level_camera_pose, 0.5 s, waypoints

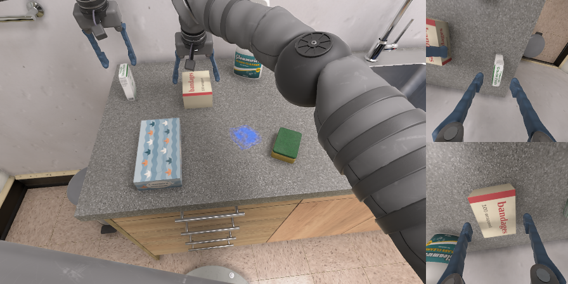R -56 438 600, -3 97 25, -99 -1 -10, 124. L -287 371 594, -3 98 17, -99 0 -17, 67. Camera 509, 0 80 60, 100 0 0
R486609400497597525401499490124 L428593399497598517401500483067

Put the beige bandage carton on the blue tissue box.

R486620400497597525401499490124
